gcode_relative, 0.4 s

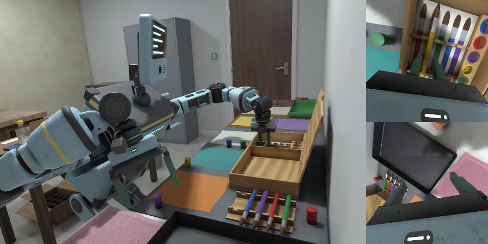R 435 -390 201, 33 0 -94, -72 -65 -25, 110. L 563 398 55, 1 27 -96, 100 -2 0, 26. Base. Camera 759 -816 495, -45 86 -25, 89 44 -9

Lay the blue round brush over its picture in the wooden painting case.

T2 G91 G1 X-0.3 Y-18.2 Z50.6 A0.3 B0.1 C-6.3 S25.9
